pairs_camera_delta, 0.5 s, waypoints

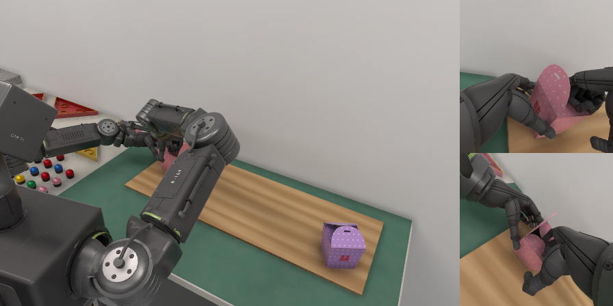R -197 13 1142, -4 89 44, 34 -41 85, 38, tips 13 5 95, 12 75 96, 5 37 62, -9 33 56, -18 33 50. L -210 -7 1198, 76 64 -13, -50 46 -73, 77, tips 12 7 104, 18 -82 105, 3 -82 105, -10 -78 102, -24 -78 90. Base. Camera 734, 5 -83 -56

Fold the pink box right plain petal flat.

R: position x=+1 y=-18 z=-10 rotation rx=+0.0 ry=-0.1 rz=+0.0 grip=-1 thumb thumb_x=+0 thumb_y=+0 thumb_z=+0 index index_x=+0 index_y=-1 index_z=+0 middle middle_x=+0 middle_y=+0 middle_z=+0 ring ring_x=+0 ring_y=+0 ring_z=+0 little little_x=+0 little_y=+0 little_z=+0 | L: position x=+0 y=+0 z=+0 rotation rx=+0.0 ry=-0.1 rz=+0.0 grip=-15 thumb thumb_x=+1 thumb_y=-4 thumb_z=+1 index index_x=-1 index_y=+2 index_z=+1 middle middle_x=+1 middle_y=+0 middle_z=+0 ring ring_x=+0 ring_y=+0 ring_z=+0 little little_x=+0 little_y=+0 little_z=+0 | base forward=+0 left=+0 turn_left=+0.0
